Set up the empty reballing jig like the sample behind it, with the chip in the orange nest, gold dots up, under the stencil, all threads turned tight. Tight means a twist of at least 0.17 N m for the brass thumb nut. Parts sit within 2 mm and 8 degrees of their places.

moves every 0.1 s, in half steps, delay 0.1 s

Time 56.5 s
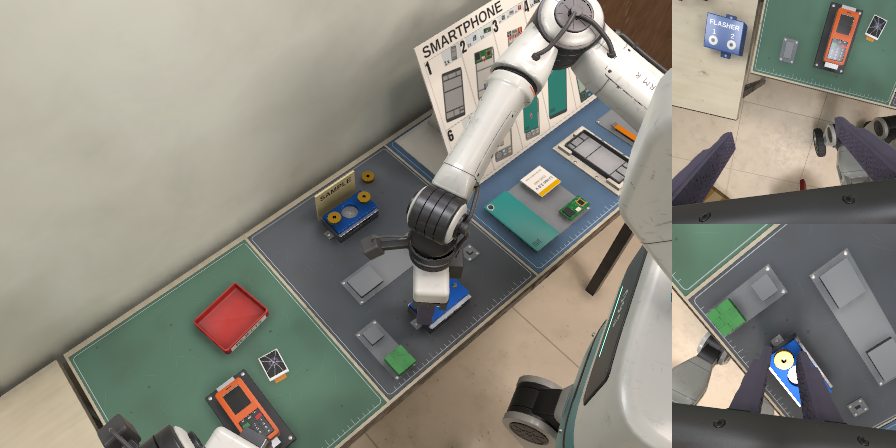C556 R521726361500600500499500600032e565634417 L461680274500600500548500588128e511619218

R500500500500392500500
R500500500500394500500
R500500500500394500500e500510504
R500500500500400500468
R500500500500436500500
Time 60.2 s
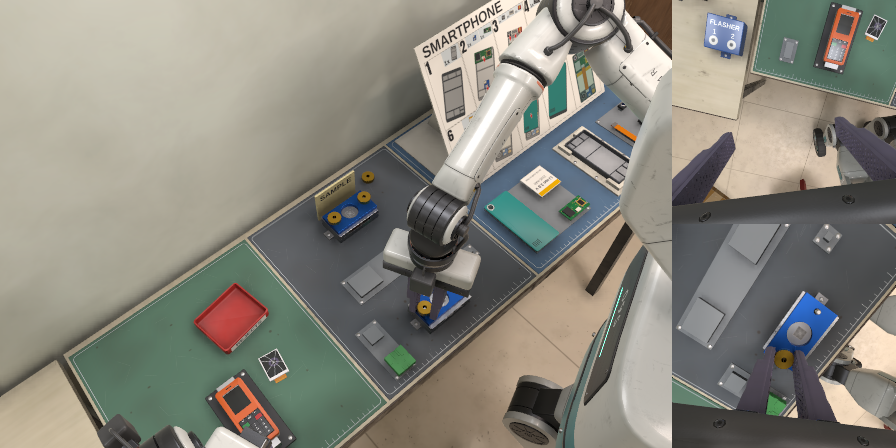C556 R521726361500600500591500459023e565623410 L461680274500600500548500588128e511619218

R500500500500502500500
R501500498500494500500
R501500498500458500500
R500500500500420500500
R500500500500402500500
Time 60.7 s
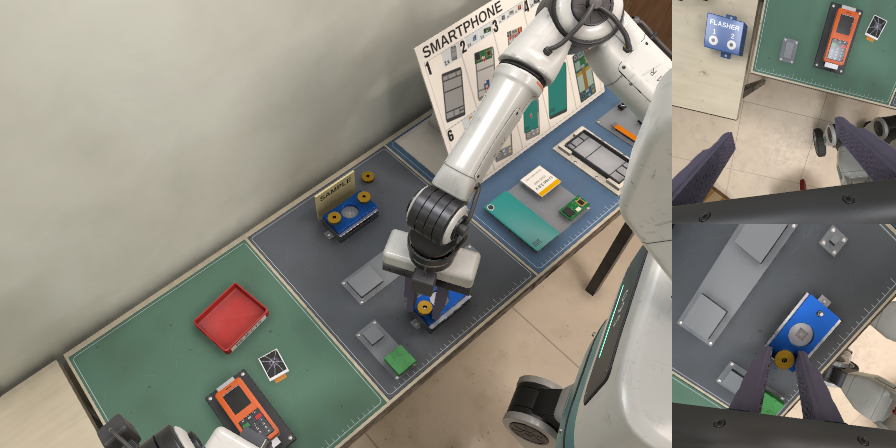C556 R521726361500600500596500470031e565623410 L461680274500600500548500588128e511619218

R500500500500398500500
R500500500500398500500
R500500500500398500500
R500500500500398500500e500516509
R500500500500398500500
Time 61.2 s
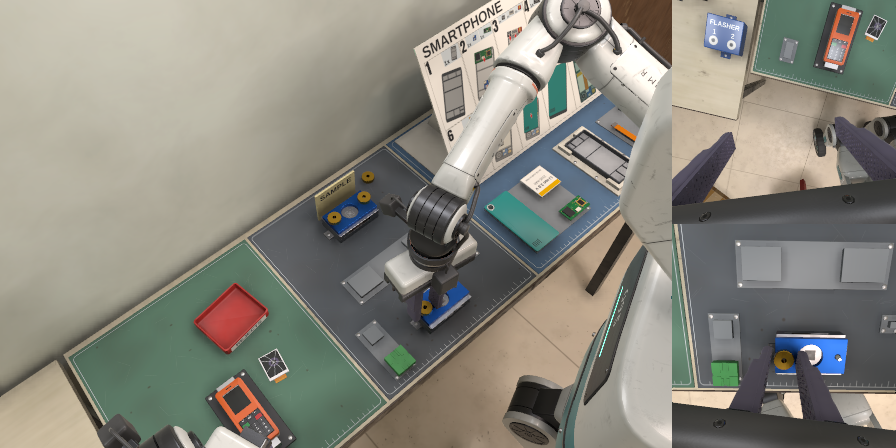C556 R521726361500600500580500560031e565630415 L461680274500600500548500588128e511619218

R498500499500398500500
R500500500500404500469
R500500500499438502500
R500500500500482500500
R500500500500530500500
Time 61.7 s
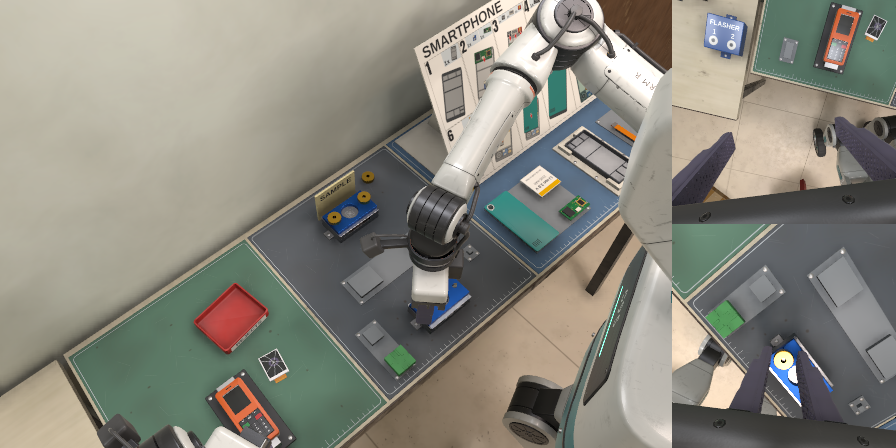C556 R521726361500600500509500600031e565635417 L461680274500600500548500588128e511619218

R500500500500568500500
R500500500500584500500e501478489
R500500500500582500500
R500500500500554500500
hold
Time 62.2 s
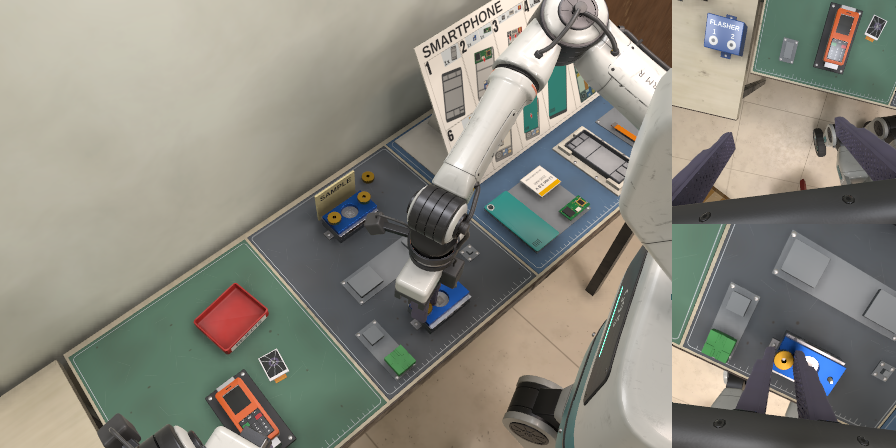C556 R521726362500600500558500581024e565631416 L461680274500600500548500588128e511619218

hold
hold
R500500500500502500510
hold
hold
hold
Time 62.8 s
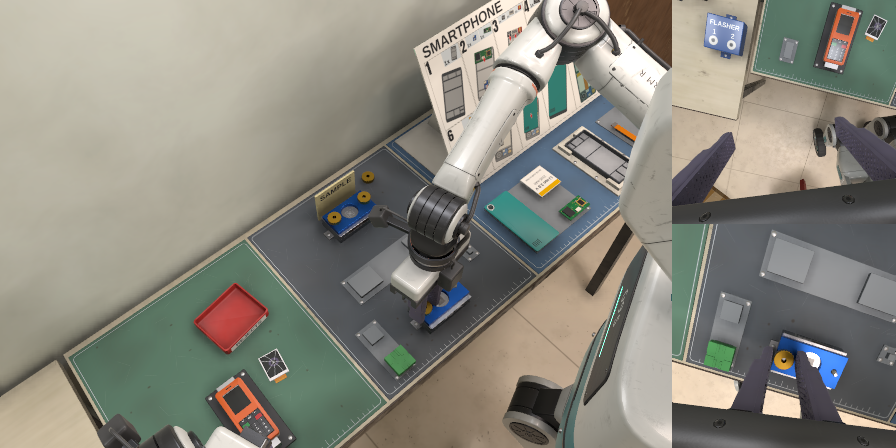C556 R521726361500600500566500575034e565631415 L461680274500600500548500588128e511619218

hold
hold
R500488500
R500472500500498500500
R497450505500492500500
R495438515501482498500
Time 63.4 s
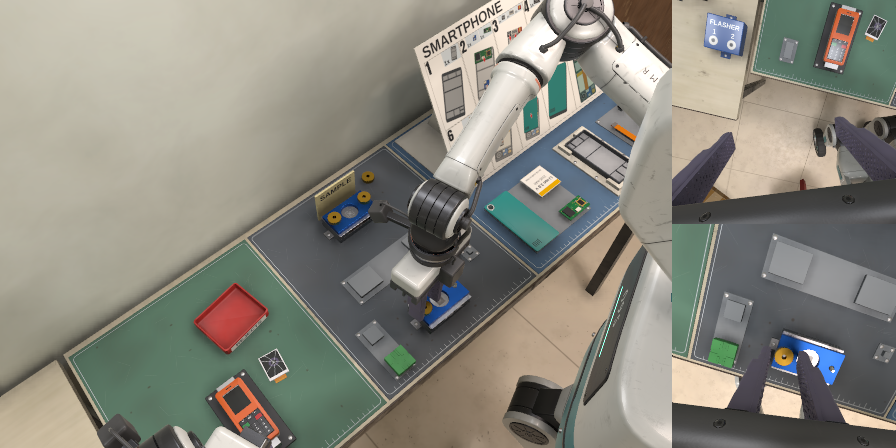C556 R521722362500600500565500576033e566630416 L461680274500600500548500588128e511619218

R489450539499456497500
R484476563498430495500
R481494575498418495500
R479498574498414495500
R480500572501414494500
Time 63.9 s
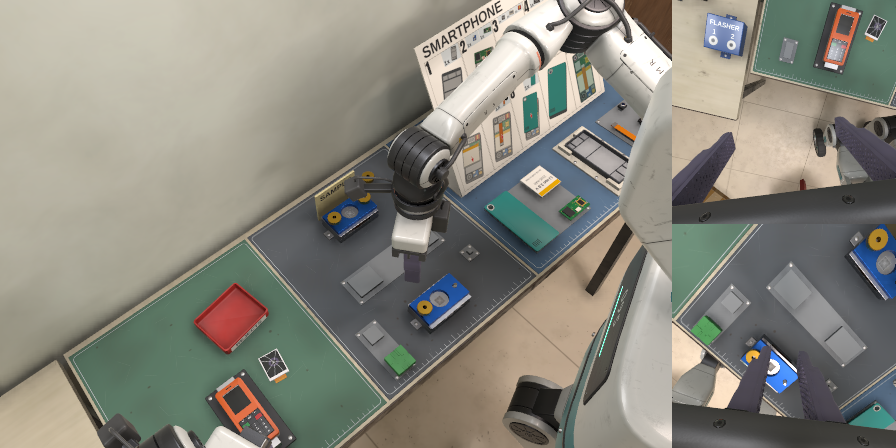C556 R516713376503600499516500599033e571632422 L461680274500600500548500588128e511619218

R482502573503414495500e504518511
R481500575503414495500e505514509
R481500575503414495500e503514508
R479500574504412495500e503514508
R479500574504412495500e505514509
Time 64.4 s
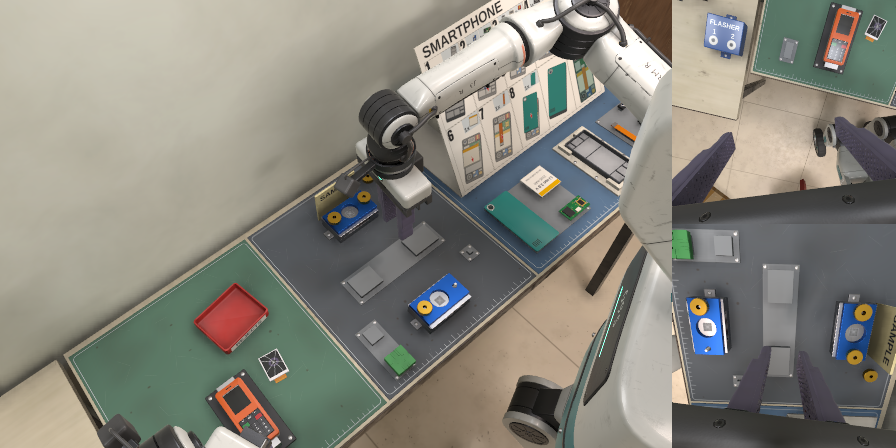C556 R511713396507600505440500580033e573637426 L461680274500600500548500588128e511619218

R479500574505414498500e507512510
R479500574505414498500e511506510
R481500575507414499500
R479500574507414499500
R480500572506414501500
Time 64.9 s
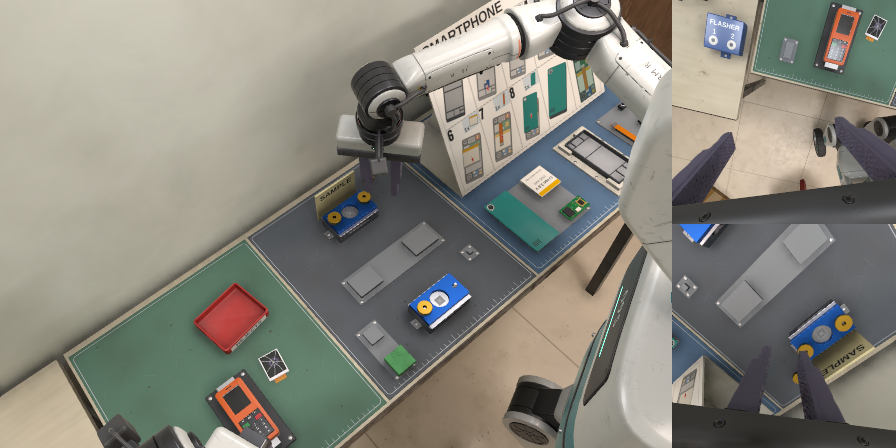C556 R505713416501599514401500511033e575640428 L461680274500600500548500588128e511619218

R480500572506414501500
R481506575505414503500
R481518569505420503500
R487540547505444503500
R494558522504472502500
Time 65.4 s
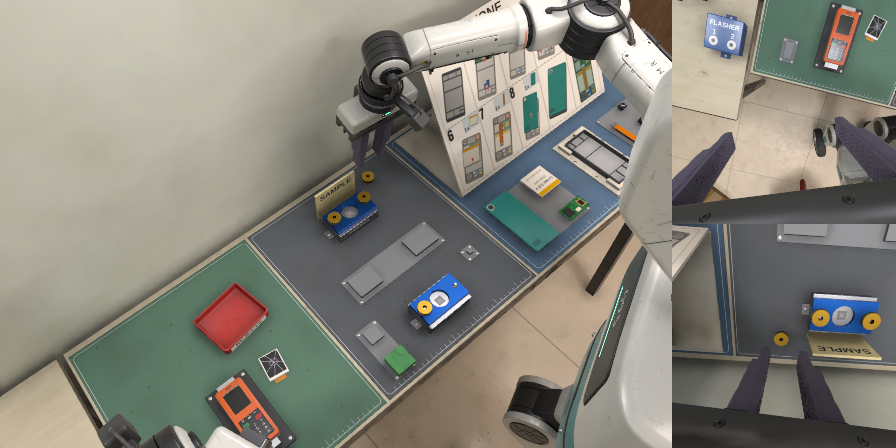C556 R499718436488598515422500437033e582647435 L461680274500600500548500588128e511619218

R498552508502490501500
R499534502
R500516500
hold
hold
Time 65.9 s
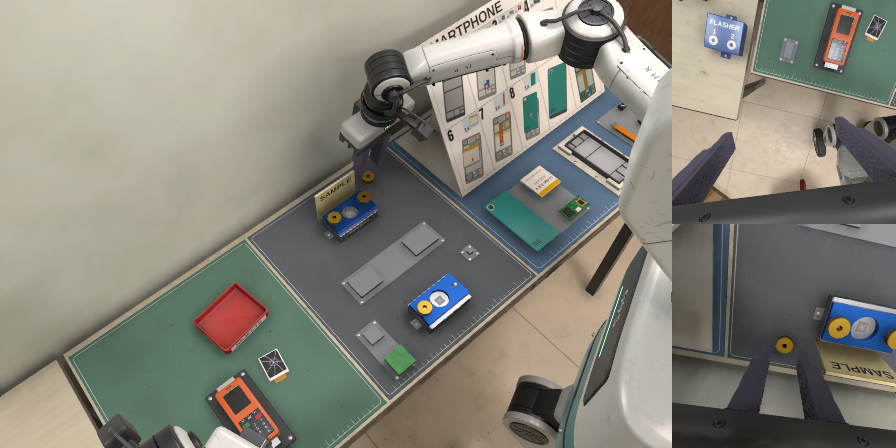C556 R499726437487598515425500433033e582651435 L461680274500600500548500588128e511619218

R502510496
R503520495e498498499
R503528497e500502500
R501528498
R500528500
R500522500
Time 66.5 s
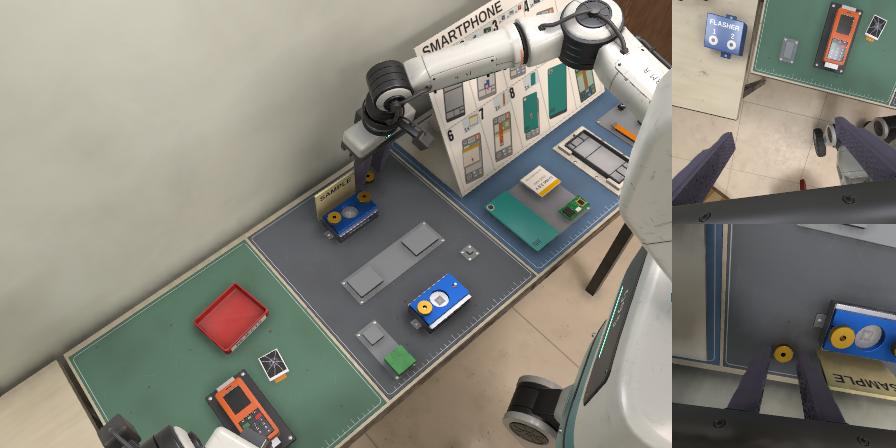C556 R500731436487598515425500434033e582652435 L461680274500600500548500588128e511619218

R500512500
R500504500
hold
R500500500500500500466
hold
hold
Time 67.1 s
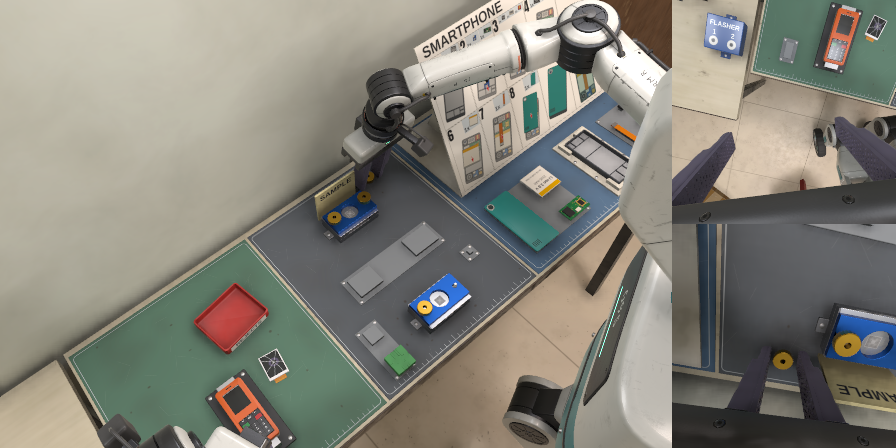C556 R499734436487598515425500434033e582653435 L461680274500600500548500588128e511619218

hold
hold
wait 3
R500488500
R500472500
R500450500
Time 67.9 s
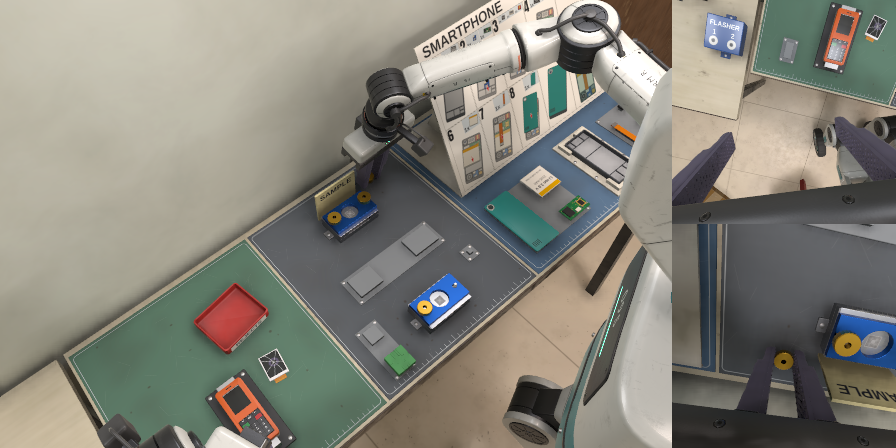C556 R500734436487598515425500434023e582653435 L461680274500600500548500588128e511619218

R503434495500498500500
R514436475500484500500
R526448453501470498500
R537472429501456498500
R544490415498446499500
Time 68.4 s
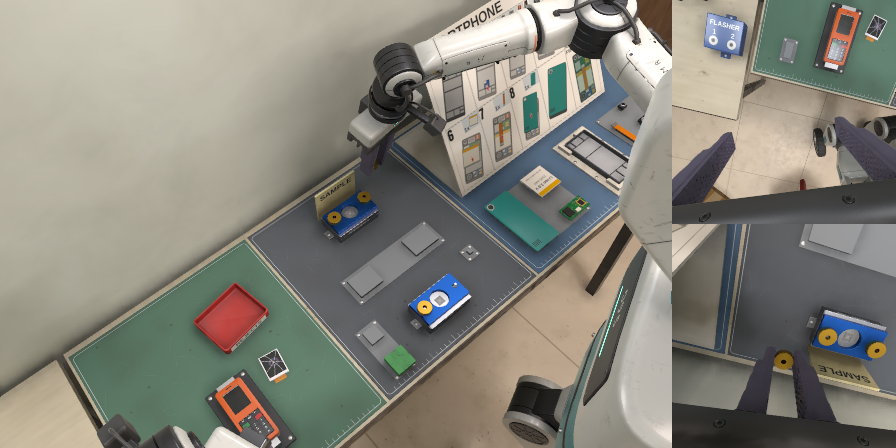C556 R503719431485598514434500425023e586646436 L461680274500600500548500588128e511619218

R549500408498442499500
R550500406498442499500
R548500406499442497500e518492504
R547502407499442497500
R547502407498442499500
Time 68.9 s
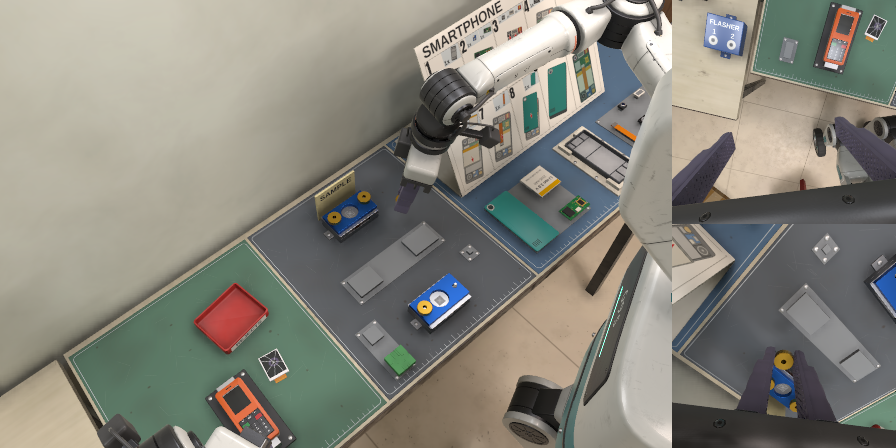C556 R517717404480598504486501401023e595645440 L461680274500600500548500588128e511619218

R547500407498442499500
R549500408498442499500
R549502408498444499500
R544514419498450499500e483498494
R535524435500458500500
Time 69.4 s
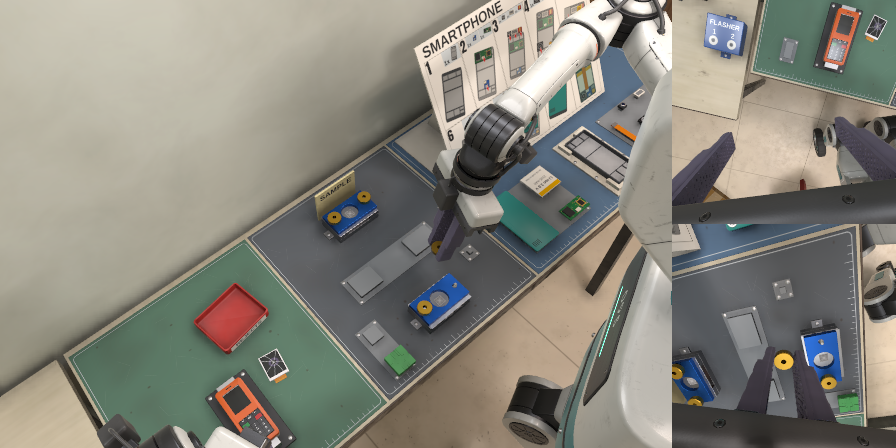C556 R529718382481598493534500406023e595645440 L461680274500600500548500588128e511619218

R519528460500476500500
R508528484498490499500
R502518496
hold
hold
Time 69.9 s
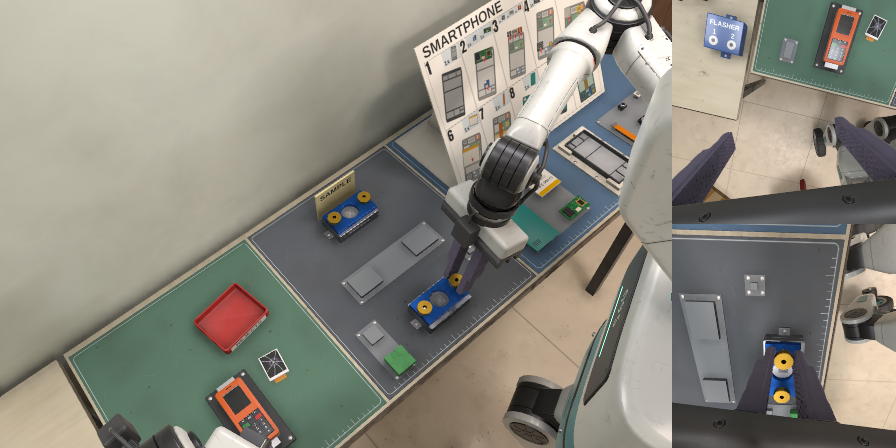C556 R535724372483598489554500416023e591647439 L461680274500600500548500588128e511619218

hold
R501502503
R501504503
R502506501
R500508500
hold
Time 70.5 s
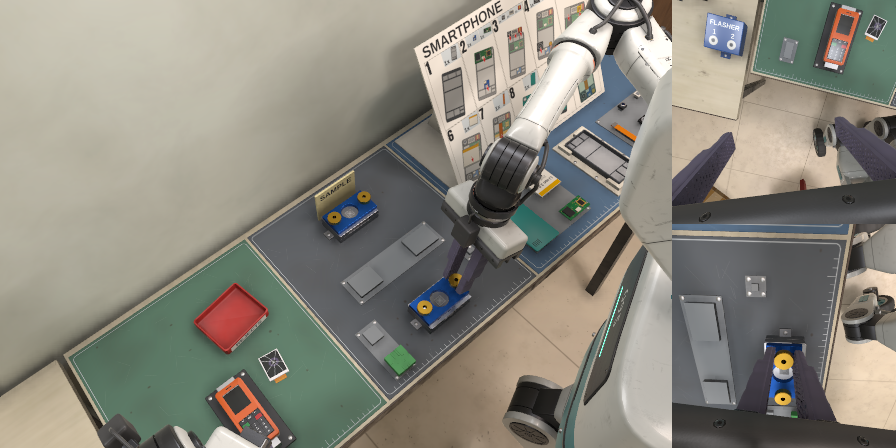C556 R535725372483598489553500415023e591648439 L461680274500600500548500588128e511619218

hold
hold
R500500500503500499510
hold
hold
